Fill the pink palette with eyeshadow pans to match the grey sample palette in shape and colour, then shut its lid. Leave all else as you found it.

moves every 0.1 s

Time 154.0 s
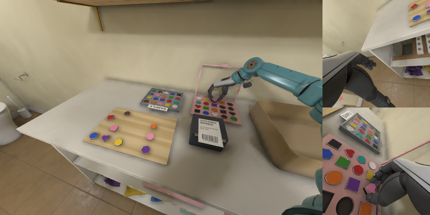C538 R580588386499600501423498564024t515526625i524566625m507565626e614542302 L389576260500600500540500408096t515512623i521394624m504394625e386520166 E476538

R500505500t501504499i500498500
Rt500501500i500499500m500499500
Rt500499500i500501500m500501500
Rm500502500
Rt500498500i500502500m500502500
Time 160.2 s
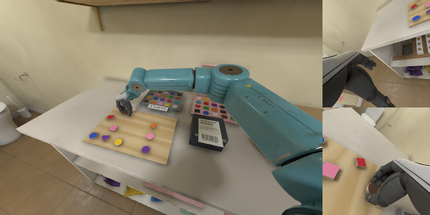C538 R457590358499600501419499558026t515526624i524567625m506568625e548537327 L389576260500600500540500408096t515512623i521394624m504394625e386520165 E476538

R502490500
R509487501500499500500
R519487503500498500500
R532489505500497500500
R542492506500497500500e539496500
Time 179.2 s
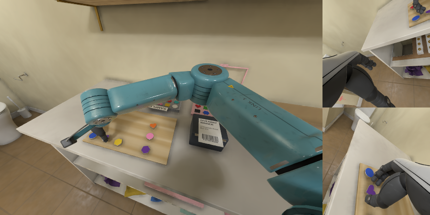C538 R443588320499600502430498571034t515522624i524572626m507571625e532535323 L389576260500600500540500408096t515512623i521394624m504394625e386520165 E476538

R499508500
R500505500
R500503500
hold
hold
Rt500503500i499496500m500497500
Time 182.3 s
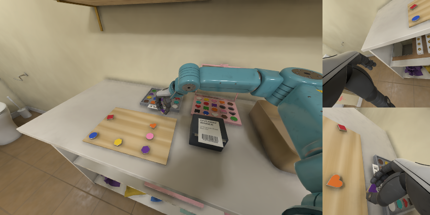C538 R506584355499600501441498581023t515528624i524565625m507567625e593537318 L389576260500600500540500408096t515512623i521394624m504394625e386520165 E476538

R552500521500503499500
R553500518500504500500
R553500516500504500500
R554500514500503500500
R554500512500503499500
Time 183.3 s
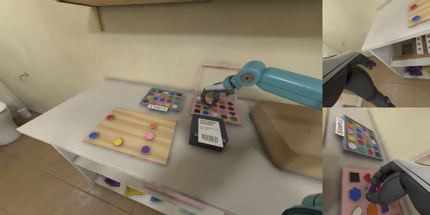C538 R564584366499600502451498587023t515528624i524565625m507567625e623543289 L389576260500600500540500408096t515512623i521394624m504394625e386520165 E476538

R554500490499503499500e517506466
R550502487499503499500e514508468
R545504485500503500500e512509469
R535507487500503500500
R525508490500503500500
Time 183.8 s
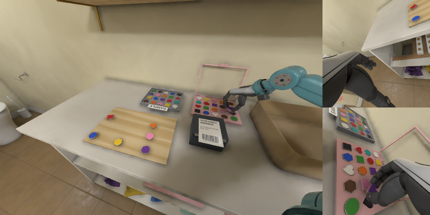C538 R589585359499600502456498590023t515528624i524565625m507567625e630546272 L389575260500600500540500408096t515512623i521394624m504394625e386519165 E476538

R512507495
R504503498
hold
hold
R499502501500498500500
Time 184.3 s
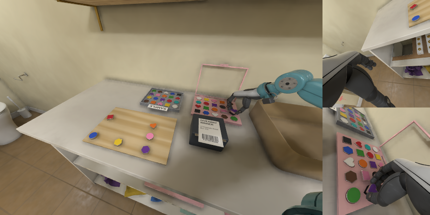C538 R592587357499600502458498591023t515528624i524565625m507567625e631546269 L389576260500600500540500408096t515512623i521394624m504394625e386520165 E476538

R499505502500497500500
R500505501
R500504501t500503500m500498500
R500503500t500501500i500499500m500499500
Rt500499500i500501500m500501500
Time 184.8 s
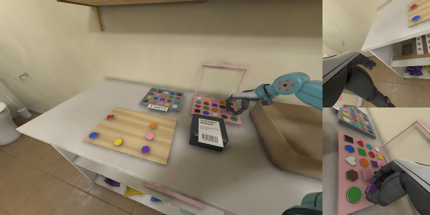C538 R592589358499600502455498590024t515528624i524565625m507567626e631546270 L389575260500600500540500408096t515512623i521394624m504394625e386520165 E476538

Rt500499500i500502500
Rt500498500i500503500m500502500
Rt500498500i500503500m500503500
Rm500502500
Ri500502500
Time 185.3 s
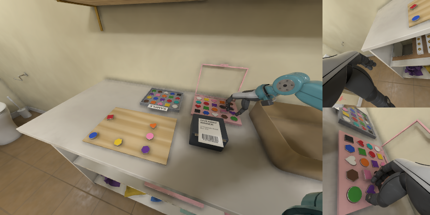C538 R592589358499600502456498590029t515525624i524568625m507570626e631546269 L389575260500600500540500408096t515512623i521394624m504394625e386520165 E476538

R500499500
R500495500i500502501
R498491501t500498500i500504501m500501500
R491488504t500495500i500504500m500503500
R482488507
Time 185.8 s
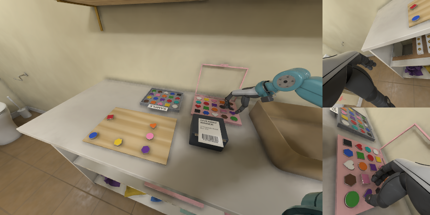C538 R591586358499600502455498590033t515523624i524572626m507572626e630546271 L389575260500600500540500408096t515512623i521394624m504394625e386520165 E476538

R470492511
R459497513i500501500
R451500513
R447500511
R445499508
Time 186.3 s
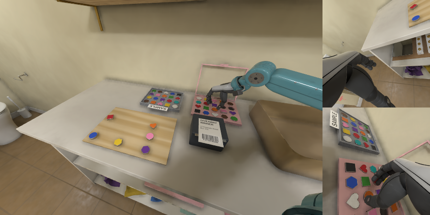C538 R566584365499600501456498590038t515520624i524573625m507573626e625543286 L389575260500600500540500408096t515512623i521394624m504394625e386520165 E476538

R445500504
R445500500500501500500
R445500497e476491532
R445500493
R446499490
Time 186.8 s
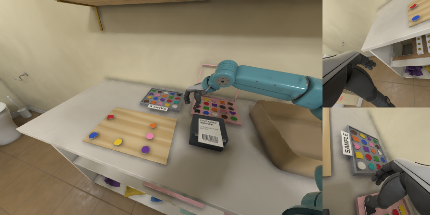C538 R540584364500600502456499590038t515520624i524573625m507573626e613540303 L389576260500600500540500408096t515512623i521394624m504394625e386520165 E476538

R446501487
R447500485
R448500483e465493525
R448500481e463491523
R449500479500501501500
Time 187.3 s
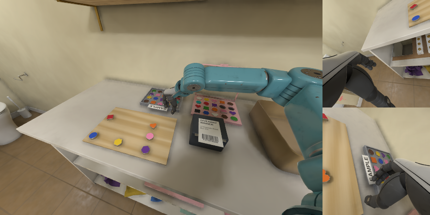C538 R509584355500600502457498590038t515520624i524573625m507573626e594536318 L389576260500600500540500408096t515512623i521394624m504394625e386520165 E476538

R449500478
R450500477
R450500476500500500500e451494514
R450500476e448492510
R450499476
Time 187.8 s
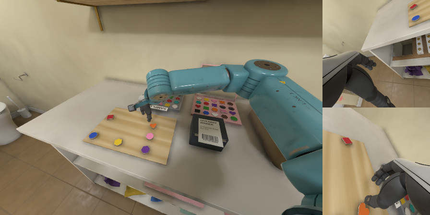C538 R482584343499600501457498590038t515520624i524573625m507573626e569534326 L389576260500600500540500408096t515512623i521394624m504394625e386520166 E476538

R451499476
R450500476
R450500477e446498495
R450500478e447497491
R449500479e447499487
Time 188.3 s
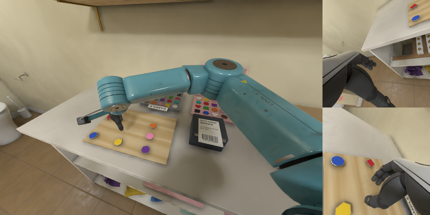C538 R455584331500600501457499590038t515520624i524573625m507573626e541533325 L389576260500600500540500408096t515512623i521394624m504394625e386520166 E476538

R449500480500501500500e448501483
R451501483e452502480
R455503486e458504479
R465506490501500501500e468506482
R475508493e479507487
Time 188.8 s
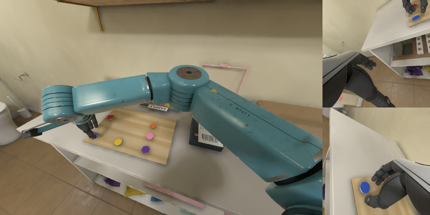C538 R432585324500600501459499591038t515520624i524573625m507573626e516534315 L389576260500600500540500408096t515512623i521394624m504394625e386520166 E476538

R487506497e489504493
hold
hold
hold
R500504501
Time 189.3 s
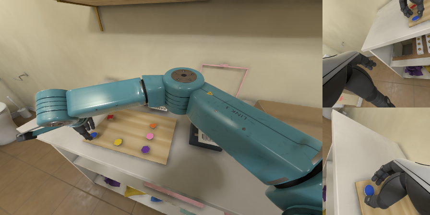C538 R430586323499600502458498591038t515520624i524573625m507573626e513535313 L389576260500600500540500408096t515512623i521394624m504394625e386520165 E476538

R500508501e500510501
R500510501e499514501
R500509501e500512501
R500506501e500507501
R500503500
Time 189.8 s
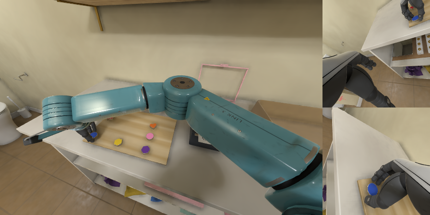C538 R430591324499600502459498591038t515520624i524573625m507573626e513540314 L389576260500600500540500408096t515512623i521394624m504394625e386519165 E476538

hold
hold
Rt500503500i500497500m500497500
Rt500505500i500492500m500494500
Rt500505500i500495500
Rt500505500i500495500m500494500
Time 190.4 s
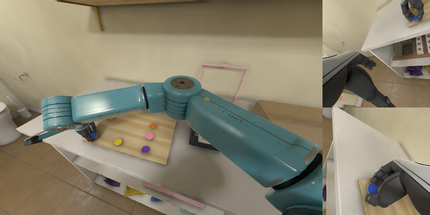C538 R430591323499600502458498591028t515524624i524568625m507568626e513540314 L389576260500600500540500408096t515512623i521394624m504394625e386519165 E476538

Rt500504500i500495500m500495500
Rt500502499i500499499m499498499
Rt500505498i500499499m499498498
Rt500505499
R500499500i500498500m500497499
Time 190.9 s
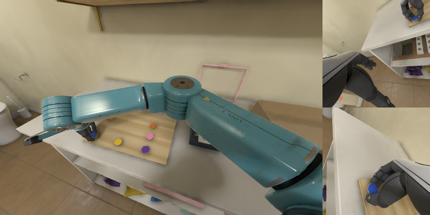C538 R430591323499600502458498591026t515525624i524566625m506567625e513540314 L389576260500600500540500408096t515512623i521394624m504394625e386519165 E476538

hold
R500498500
R500495500
R501490501
R506486502
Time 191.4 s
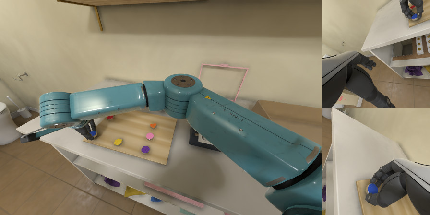C538 R431587324499600502458498591026t515525624i524565625m506567625e514539314 L389576260500600500540500408096t515512623i521394624m504394625e386519165 E476538

R514485504
R526484508
R538484512500501500500
R547485515e544490520
R551486516t500506499e548489518
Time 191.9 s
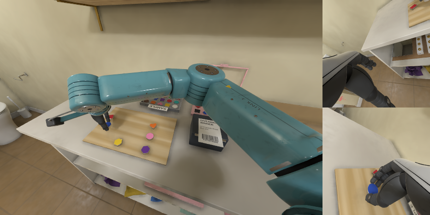C538 R449579329499600502459497591026t515525624i524565625m506567625e528535322 L389576260500600500540500408096t515512623i521394624m504394625e386520165 E476538

R552487516499501500500
R552487516i499498500
R553487517
R553487517500501499500e553496504
R553487516e552494499
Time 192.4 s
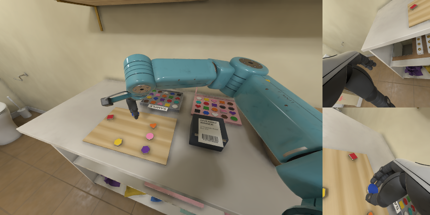C538 R477572337498600502460498592026t515525624i524566626m506567625e557532327 L389575260500600500540500408096t515512623i521394624m504394625e386519165 E476538

R552487516e551495495
R552487516
R552487517500501499500
R552486517
R552488516
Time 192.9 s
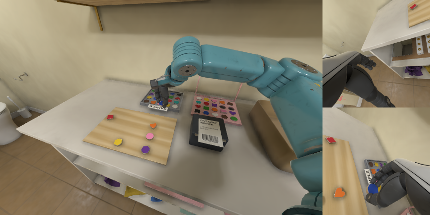C538 R504565346499600502461498592026t515525624i524566626m506567625e584532322 L389576260500600500540500408096t515512623i521394624m504394625e386520165 E476538

R553491517499501500500
R553495517e545504475
R553498517500501500500
R554500516
R554501517500501499500
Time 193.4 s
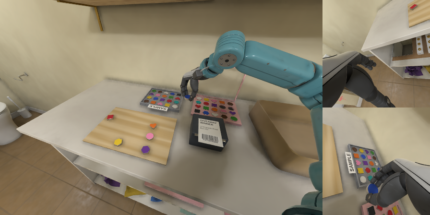C538 R533564355499600502463498593026t515525624i524566626m506567625e607536308 L389576260500600500540500408096t515512623i521394624m504394625e386520165 E476538

R554500517
R553501517
R553504517500501500500
R550514516
R547524515
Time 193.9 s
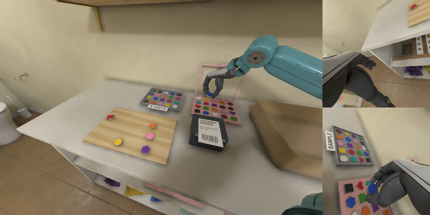C538 R561568363499600501464498593026t515525624i524566626m506567625e620540294 L389576260500600500540500408096t515512623i521394624m504394625e386520165 E476538

R544531514500501499500
R543533513
R540532512500501500500
R537530511
R529524509501501500500
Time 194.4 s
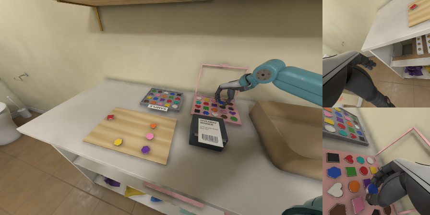C538 R582584370499600501465499594026t515525624i524566626m506567625e626542284 L389576260500600500540500408096t515512623i521394624m504394625e386520165 E476538

R520516506
R510508503t500505499
Rt500504499
hold
R500500500
Rt500505499m500498500
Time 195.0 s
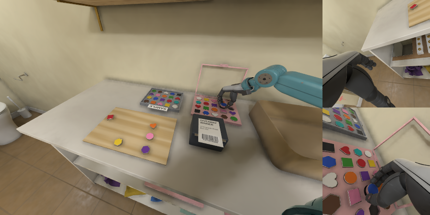C538 R586587371499600502465498594026t515525624i523565626m506567625e626543283 L389576260500600500540500408096t515512623i521394624m504394625e386520165 E476538

R499502500
R498504501
R498505501
R499504500t500503499
R500502500t500501500i500499500m500499500
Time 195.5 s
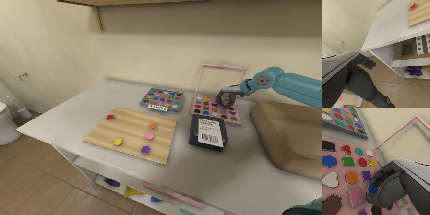C538 R585589371499600502465498594026t515525624i524565626m506567626e626543283 L389576260500600500540500408096t515512623i521394624m504394625e386520166 E476538

Rt500499500i500501500m500501500
Rt500499500i500502500m500502500
Rt500498500i500503500m500502500
Rt500497500i500503500m500503500
Rt500496500i500506500m500505500
Rt501498500m500504499
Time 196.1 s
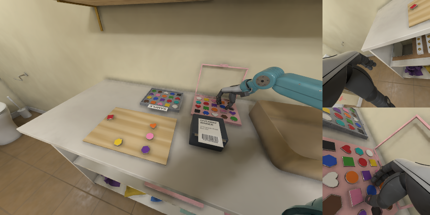C538 R585589371499600502465498594034t514521624i524570626m506571626e626543283 L389576260500600500540500408096t515512623i521394624m504394625e386520166 E476538

hold
hold
Ri501503500
R500496500
R498492500i501504500
R491488501500499500500i500501500
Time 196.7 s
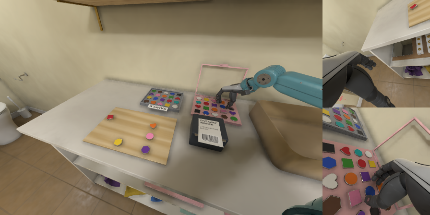C538 R585587371499600502465498594038t515520624i524574625m506574625e626543283 L389576260500600500540500408096t515512623i521394624m504394625e386520166 E476538

R481487502500498500500
R469492502500497500500i500499500
R458497501499497500500i500499500
R452500498499497500500
R448500495500497500500
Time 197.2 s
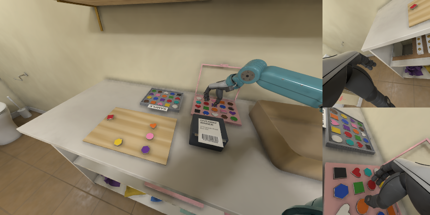C538 R565584371499600501460499592038t515520624i524573625m506574625e622543291 L389576260500600500540500408096t515512623i521394624m504394625e386520165 E476538

R447500492500497500500e486497523
R447500490500496500500
R448499488501496500500
R449500484500497500500
R450500482500497501500
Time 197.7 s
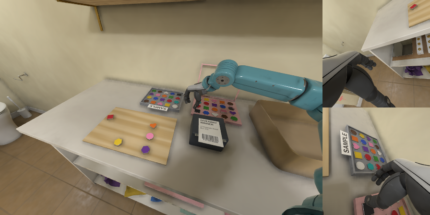C538 R540583366500600502455498589038t515520624i524573625m506574625e612541304 L389575260500600500540500408096t515512623i521394624m504394625e386519165 E476538

R451500480500497501500
R451500479500497500500
R452500477500496500500e471495522
R452500475500496500500
R454499474500497500500
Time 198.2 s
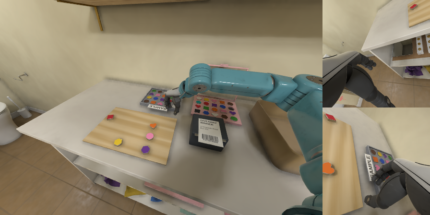C538 R511583353499600502449498586038t515520624i524573625m506574625e598540316 L389576260500600500540500408096t515512623i521394624m504394625e386519166 E476538

R454501473499497500500
R454501472500497501500
R455500471500496501500e460494515
R456499470500496500500
R457499470500497500500
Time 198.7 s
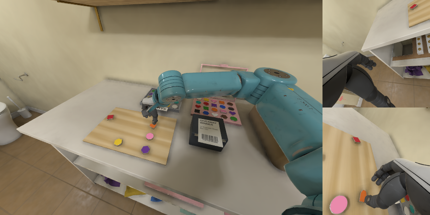C538 R487584338499600502444498583038t515520624i524573625m506574625e577539325 L389576260500600500540500408096t515512623i521394624m504394625e386520166 E476538

R457501469500497500500
R457500468500497500500
R458500467500497500500e453496503
R460501469500496500500e455496499
R464503472500496500500e459499497
